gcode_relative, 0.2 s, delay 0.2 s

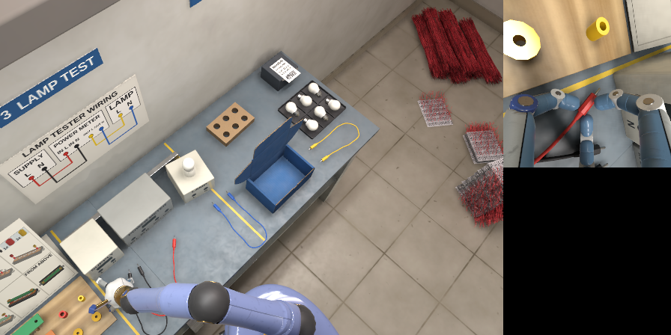R 487 425 8, 49 27 -83, 78 -56 28, 22, tips 0 -19 132, 16 9 133, -17 9 133. Base. Camera 92 230 1437, 33 -29 -90, -54 -84 7

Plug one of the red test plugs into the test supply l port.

G91 G1 X0.2 Y0.2 Z-0.6 A0.0 B0.0 C0.0 S0.0
M100 (thumb) 0.0 7.6 -1.9
M100 (index) -8.0 -4.3 -3.4
M100 (middle) 7.8 -5.3 -3.4
